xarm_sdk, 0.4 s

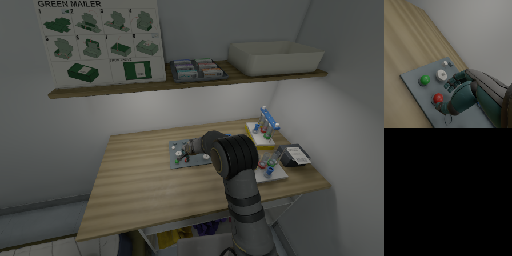R 559 128 49, -1 0 -100, 97 26 -1, 34, tips 12 16 104, 18 63 105, 4 63 105. Base. Camera 25 150 710, 76 -8 -64, -10 -99 0
arm.set_servo_cartesian([559.4, 128.0, 48.8, -179.7, -0.2, 105.0])
arm.set_gripper_position(360)
arm.move_thumb(12.2, 16.2, 104.3)
arm.move_index(18.1, 62.7, 105.1)
arm.move_middle(3.7, 63.2, 105.1)
base.move(0.0, 0.0, 0.0)

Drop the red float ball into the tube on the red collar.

arm.set_servo_cartesian([558.3, 127.5, 27.9, -180.1, 0.0, 105.0])
arm.set_gripper_position(247)
arm.move_thumb(12.3, 21.4, 104.3)
arm.move_index(18.1, 58.5, 105.0)
arm.move_middle(3.7, 56.9, 105.1)
base.move(0.1, 0.1, 0.0)
